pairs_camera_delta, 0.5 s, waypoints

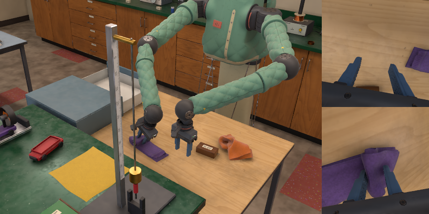R -97 162 1736, -30 62 73, -62 -71 34, 32. L 98 191 1516, -2 86 51, -70 -38 61, 56. Base. Camera 1065, 2 -86 -51

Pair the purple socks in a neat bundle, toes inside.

R: position x=+14 y=-60 z=-3 rotation rx=-4.2 ry=-5.2 rz=-6.3 grip=+3 | L: position x=+0 y=+0 z=+0 | base forward=+0 left=+0 turn_left=+0.0
